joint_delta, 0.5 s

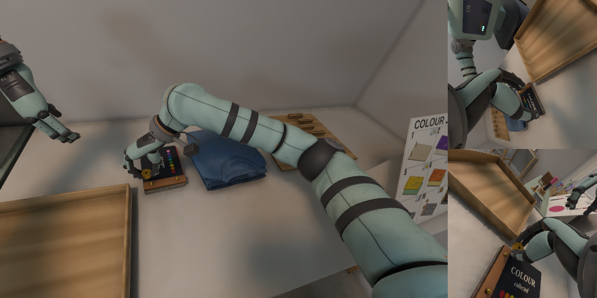R joints 86 45 -52 91 115 -80 -2, 575 -28 71, 0 0 -100, 13 99 0, 16, tips 13 24 104, 18 51 105, 3 53 105. L joints 119 45 -87 51 -80 114 7, 649 103 180, 35 -29 -89, 90 35 24, 56, tips 12 -5 104, 18 -74 105, 4 -74 105. Torso joints 109. Base. Head -24 26. Camera 248 -37 451, 64 -37 -68, -39 -91 13

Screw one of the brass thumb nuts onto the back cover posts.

R479507501510489510489485t501514496i500492497m500494498 Lt500500500i500500500m500500500 E500500
